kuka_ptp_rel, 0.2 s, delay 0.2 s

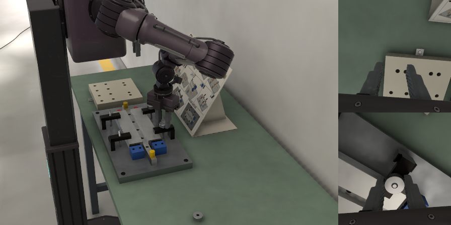R joints 67 33 -110 122 -72 -33 140, 253 -96 92, 0 0 -100, 61 -79 0, 29. L joints 78 96 -102 121 -68 -11 -68, 301 411 167, 0 0 -100, 0 -100 0, 36. Torso joints 916. Base. Camera -199 -1433 963, 29 81 -50, 94 -33 0

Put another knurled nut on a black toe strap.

R: GRIP(43.6)
